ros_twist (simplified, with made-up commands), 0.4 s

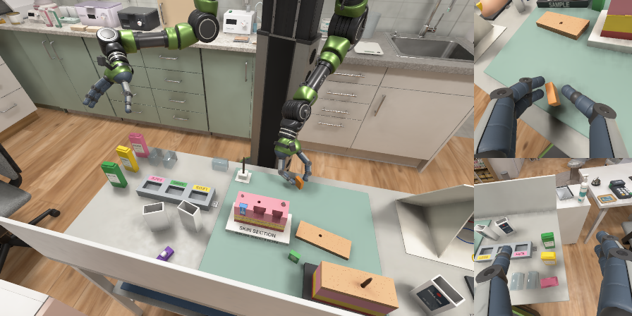R 581 -289 256, 77 28 -58, 34 -94 0, 126, tips 0 -75 146, 12 74 147, -12 74 147. L 330 310 51, 35 66 -67, 67 -67 -31, 26, tips 0 22 146, 12 -21 146, -12 -21 147. Base. Camera 877 432 660, -58 -41 -70, -58 82 0

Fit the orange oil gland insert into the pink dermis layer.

right_twist: {linear: {x: -0.001, y: 0.000, z: 0.001}, angular: {x: 0.00, y: 0.00, z: 0.00}}
right_gripper: {position: 0.126}
right_thumb: {thumb_x: 0.000, thumb_y: 0.000, thumb_z: 0.000}
right_index: {index_x: 0.000, index_y: 0.000, index_z: 0.000}
right_middle: {middle_x: 0.000, middle_y: 0.000, middle_z: 0.000}
left_twist: {linear: {x: -0.001, y: 0.000, z: -0.001}, angular: {x: 0.00, y: 0.00, z: 0.00}}
left_gripper: {position: 0.020}
left_thumb: {thumb_x: 0.000, thumb_y: -0.012, thumb_z: 0.000}
left_index: {index_x: 0.000, index_y: 0.011, index_z: 0.002}
left_middle: {middle_x: 0.000, middle_y: 0.012, middle_z: 0.000}
cmd_vel: {linear: {x: 0.000, y: 0.000}, angular: {z: 0.000}}
